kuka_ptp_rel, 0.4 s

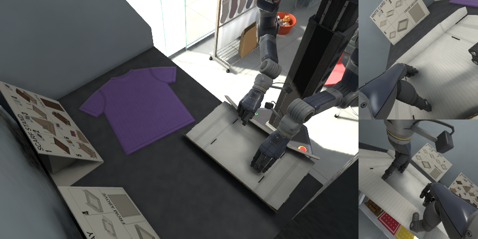R joints -9 -18 -35 110 -42 -45 40, 364 15 789, 33 9 -94, 91 23 35, 27, tips 17 18 106, 16 77 108, 6 44 75, -10 40 66, -21 39 59. L joints 1 -5 -9 110 -7 -68 11, 433 162 776, 2 0 -100, -100 -4 -2, 93, tips 18 5 125, 21 -103 125, 3 -103 125, -13 -105 121, -28 -104 103. Torso joints 559. Base. Camera 970 356 1738, -34 -47 -82, -77 64 -4

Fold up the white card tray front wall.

R: PTP_REL {A1 0.02, A2 0.07, A3 0.02, A4 0.00, A5 0.14, A6 -0.04, A7 -0.10}
R: GRIP(27.9)
R: SET_thumb({thumb_x -1.2, thumb_y -2.2, thumb_z 0.4})
L: PTP_REL {A1 -0.06, A2 0.02, A3 -0.08, A4 -0.16, A5 -0.10, A6 0.09, A7 0.16}
L: GRIP(96.0)
